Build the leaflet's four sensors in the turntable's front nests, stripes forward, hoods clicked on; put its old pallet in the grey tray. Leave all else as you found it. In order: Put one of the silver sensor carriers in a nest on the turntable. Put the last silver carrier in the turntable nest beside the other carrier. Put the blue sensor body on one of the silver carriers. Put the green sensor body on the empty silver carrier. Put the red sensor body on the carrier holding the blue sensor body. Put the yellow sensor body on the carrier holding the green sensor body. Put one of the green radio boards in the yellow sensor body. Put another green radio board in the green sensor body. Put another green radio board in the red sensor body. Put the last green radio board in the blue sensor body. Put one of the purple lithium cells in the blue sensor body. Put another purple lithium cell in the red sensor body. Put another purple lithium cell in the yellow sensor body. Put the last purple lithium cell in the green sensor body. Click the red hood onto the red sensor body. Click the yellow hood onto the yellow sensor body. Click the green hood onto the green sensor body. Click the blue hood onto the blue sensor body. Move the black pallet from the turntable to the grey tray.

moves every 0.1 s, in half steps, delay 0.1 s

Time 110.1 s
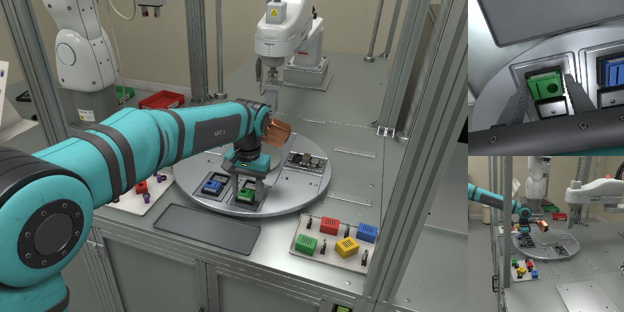C533 R508652433500600500407500537053

R476430505500496500500
R440414513500486500500
R401428526500476500500
R367460535500468500500
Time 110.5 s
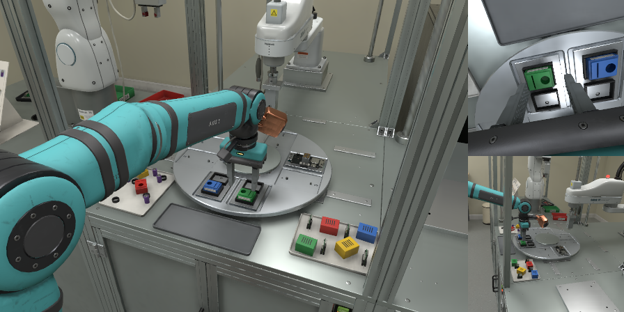C533 R504642434500600500406500534053

R347490541500464500495
R339512543500462500500
R335520543502462500500
R335524543502460500500
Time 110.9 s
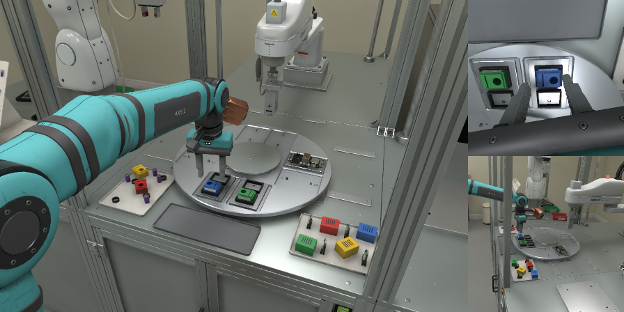C533 R481640441501600500401501515048

R333526544502460502500
R333526544500460502500
R333526544500460502500
R337526543500460502500
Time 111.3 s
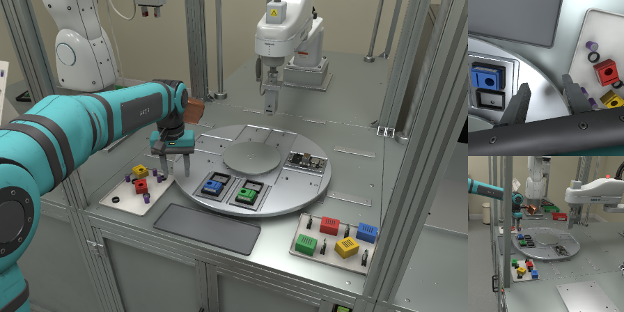C533 R457644448501600500400501494048

R351522539500464502500
R377518533500470502500
R412512522500480502500
R448508513
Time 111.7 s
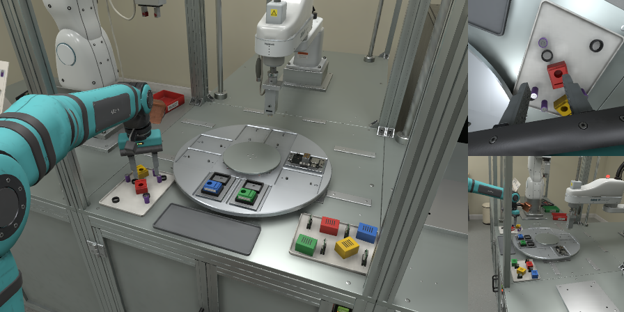C533 R435648454501600500403501476048

R476502505
hold
hold
hold
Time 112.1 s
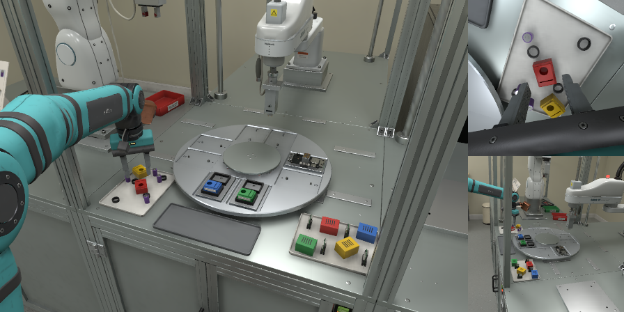C533 R430649455500600500404500473048

hold
hold
hold
R502500498
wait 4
R502514500
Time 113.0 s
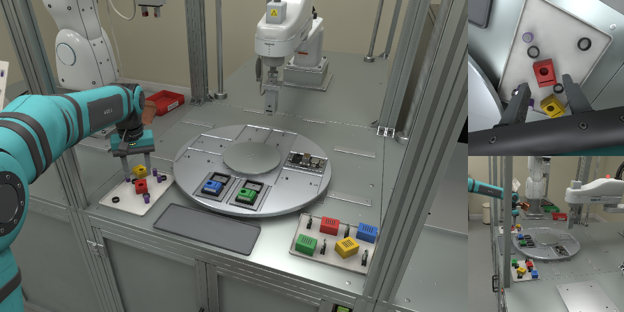C533 R430649455500600500404500473048

R502532500
R502544500
R502546498
R500540496
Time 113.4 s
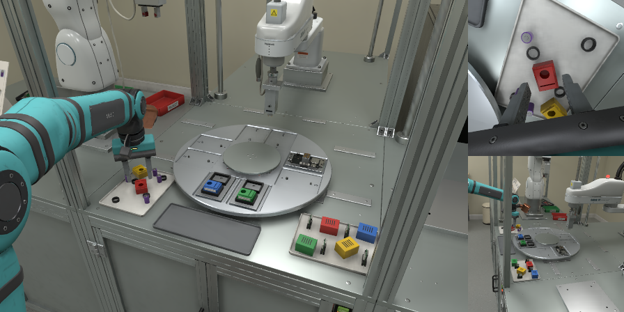C533 R431654455500600500404500473048

R500534498
R500522498
hold
hold
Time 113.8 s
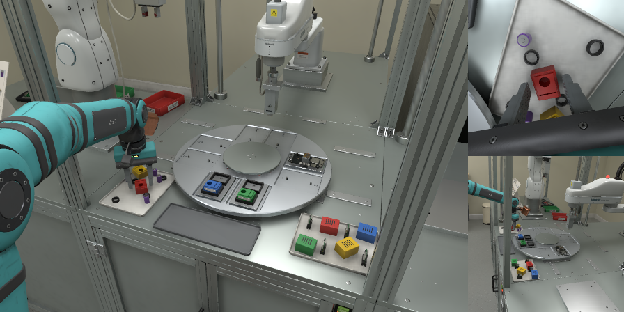C533 R431659455500600500404500473048

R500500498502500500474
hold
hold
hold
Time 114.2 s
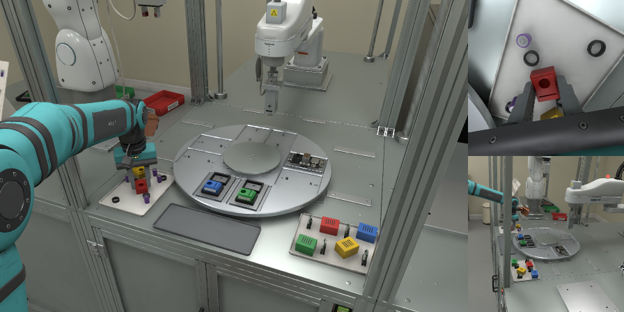C533 R431659455500600500404500473033

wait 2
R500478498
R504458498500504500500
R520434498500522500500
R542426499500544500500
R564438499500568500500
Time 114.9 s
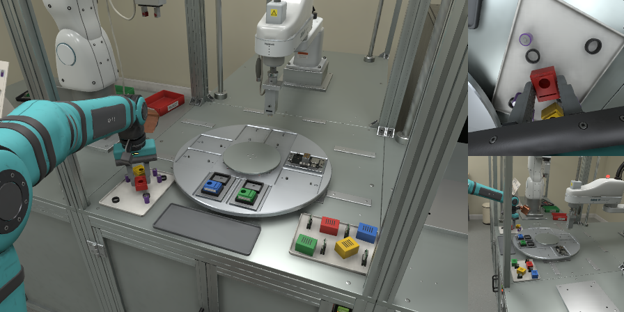C533 R431655455500600500403500475033

R580458498500586500500
R588478498500596500500
R594488498500600498500
R594492498498602498500
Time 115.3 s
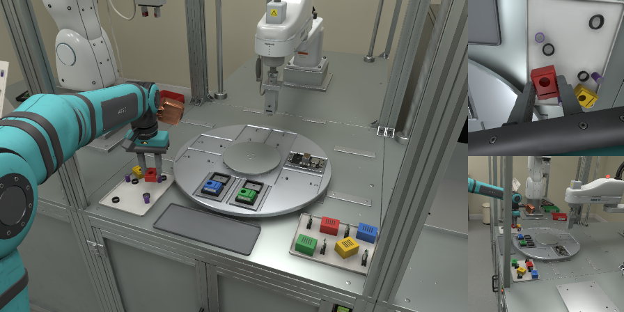C533 R442647455499600501401499515033

R594492498498602498500
R594492498500602500500
R592492500500602500500
R594492498500602500500
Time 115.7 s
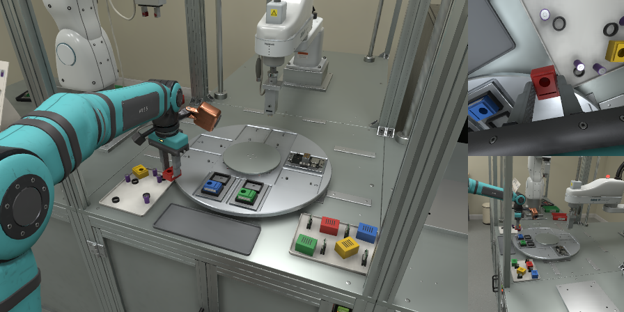C533 R456647455499600500423499564033

R594492498498602498500
R594492498498600498500
R594492498500600498500
R592492498500600500500
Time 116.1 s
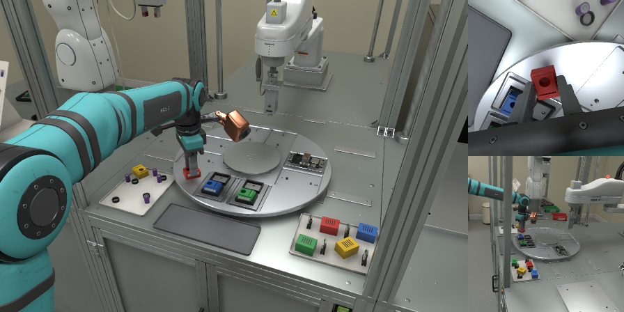C533 R471646455500600500468500595033

R590492498500598500500
R576492498500586500500
R560494499498568500500
R538496499498544500500
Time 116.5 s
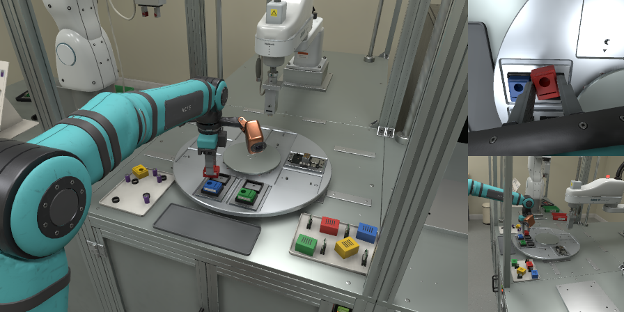C533 R485645455499600501519499598033

hold
R506496500500510498500
hold
hold
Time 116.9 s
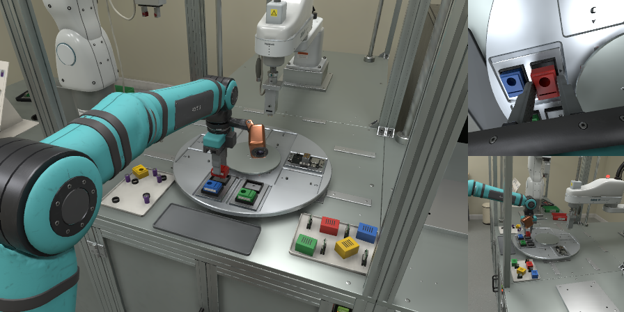C533 R490645455500600500537500593033

hold
R500504498506494492500
R502510500510490484500
R502516500510490482500
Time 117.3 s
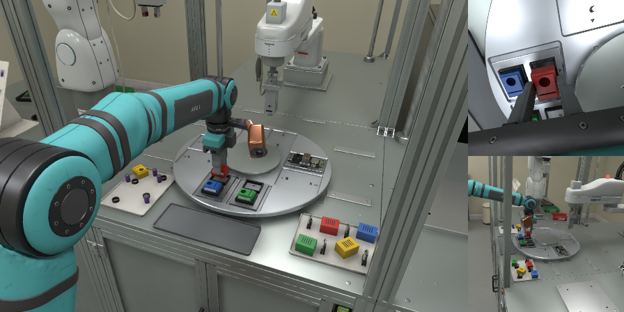C533 R490645455501600500537499593033

R502518500508492486500
R500522500504496492500
R500520498
R498520498
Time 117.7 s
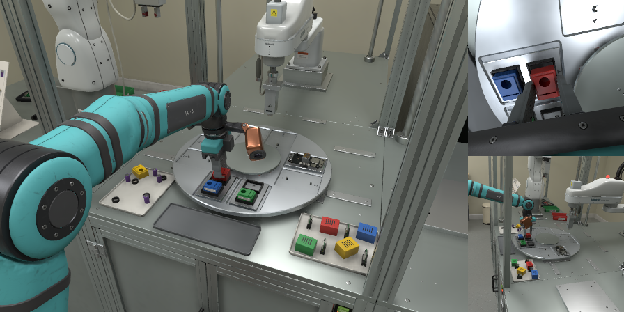C533 R490648456508600505532493594033

R500524498
R500524498
hold
hold
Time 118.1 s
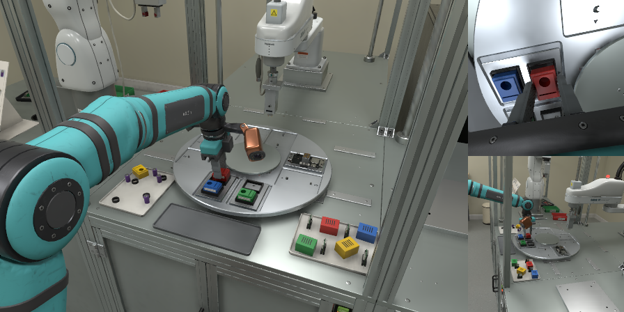C533 R490648455510599506532492594033

R500510500
R500496500
R502478500
R502466500
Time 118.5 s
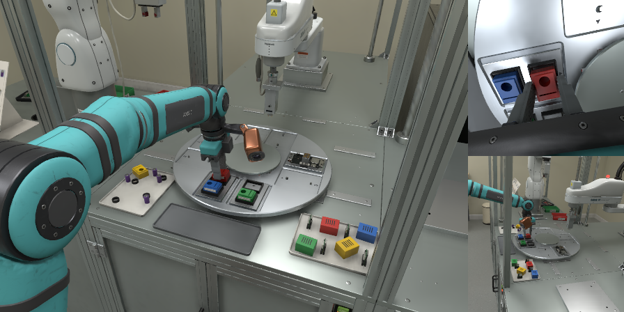C533 R490649455509599504532493594033

R502464500
hold
hold
hold
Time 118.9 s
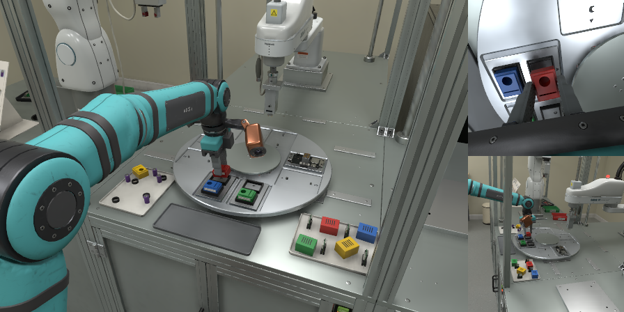C533 R490645456509599505532492594033

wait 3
R498496498
R496496498
hold
hold
R498496498
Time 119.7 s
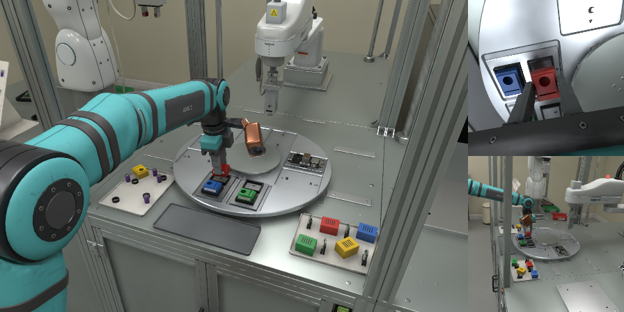C533 R490645456509599505532492594033

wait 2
R496502496502504514500
R494508496505508526500
R494514496505510528500
R496518498504508522500
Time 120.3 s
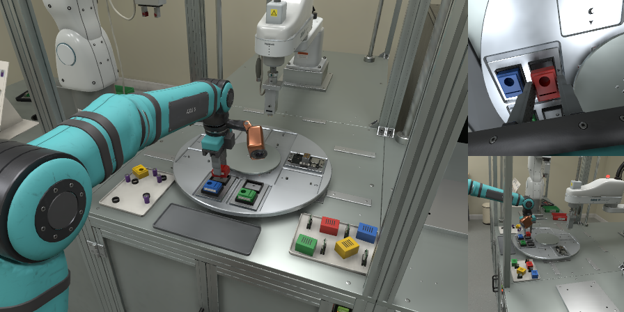C533 R490645455502600506535493594033

R496520498
R498520498502502506500
R498518498
R498516498
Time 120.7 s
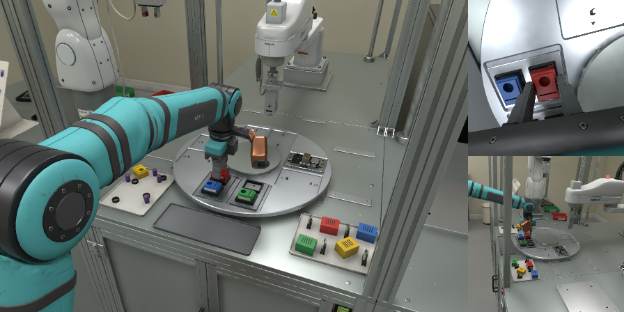C533 R489649455495600508538495592033

R498512498
hold
hold
hold
R498496498
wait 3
